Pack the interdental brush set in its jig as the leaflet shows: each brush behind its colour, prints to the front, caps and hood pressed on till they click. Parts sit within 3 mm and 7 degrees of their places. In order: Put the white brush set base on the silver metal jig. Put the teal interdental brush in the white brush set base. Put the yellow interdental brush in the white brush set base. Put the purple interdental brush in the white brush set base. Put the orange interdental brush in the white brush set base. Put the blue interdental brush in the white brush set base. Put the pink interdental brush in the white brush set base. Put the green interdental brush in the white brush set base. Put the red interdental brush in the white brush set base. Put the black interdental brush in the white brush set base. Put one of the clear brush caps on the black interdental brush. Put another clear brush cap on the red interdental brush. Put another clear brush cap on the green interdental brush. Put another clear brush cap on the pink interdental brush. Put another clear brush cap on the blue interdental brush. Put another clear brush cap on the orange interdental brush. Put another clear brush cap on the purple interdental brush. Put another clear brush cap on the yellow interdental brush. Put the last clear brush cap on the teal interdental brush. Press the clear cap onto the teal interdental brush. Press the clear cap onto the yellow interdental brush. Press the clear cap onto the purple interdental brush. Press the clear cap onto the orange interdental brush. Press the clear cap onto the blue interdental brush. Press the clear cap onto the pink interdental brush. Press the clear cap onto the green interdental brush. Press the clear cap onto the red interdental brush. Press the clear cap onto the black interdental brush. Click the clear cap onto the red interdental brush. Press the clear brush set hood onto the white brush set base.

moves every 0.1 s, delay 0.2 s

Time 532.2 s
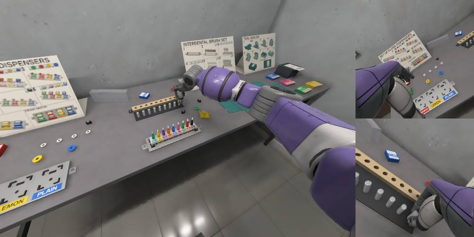C545 R502604390500600501459500591001t515535624i516557625m507543574r490540565e565553314 L388531252500600500542500409096t515512623i521394624m504394625r487393622e385526170 E475545

R501472497t501505499i501494498m500500497e506485503
R502462492t501503499i501496498m500500497r500500497
R506458480i500497499m500500497r500501498
R511462468500500501500m500500499r500501499
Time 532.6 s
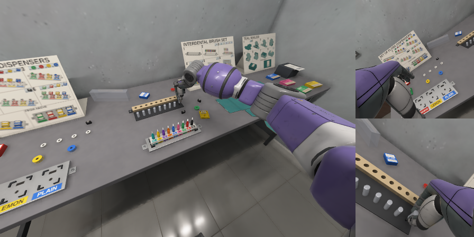C545 R502598389500600501459499591000t515535624i516557625m507544569r490541561e567550315 L388531252500600500542500409096t515512623i521394624m504394625r487393622e385526170 E475545

R514473457501500501500t500506499
R516485448501500501500i501494498
R516494445501500501500t500507498i501493498m500501499r500501499
R516499445i501492498m500501498e536493478
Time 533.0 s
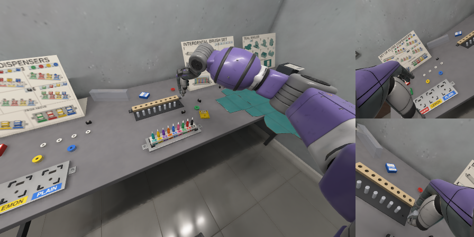C545 R506582377499600502459497591001t515535624i516558625m507544567r490541559e578544312 L388531252500600500542500409096t515512623i521394624m504394625r487393622e385526170 E475545

R516502447500500500500t501508497m500500497r500501498e533491478
R515505450m500500497r500501498
R510508464499500500500t501509497i502491497
R506509478t501508498m500501498r500500499
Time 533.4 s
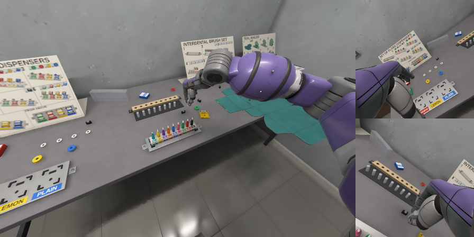C545 R512581354498600505459495591000t515536624i516558626m507544566r490542558e594542302 L388531252500600500542500409096t515512623i521394624m504394625r487393622e385526170 E475545

R502507490t500507498i501493497
Rt500504499i500496498m500500501r500499500
Ri500497499m500499503r500499502
R500500500t501504499m500499504r500499503
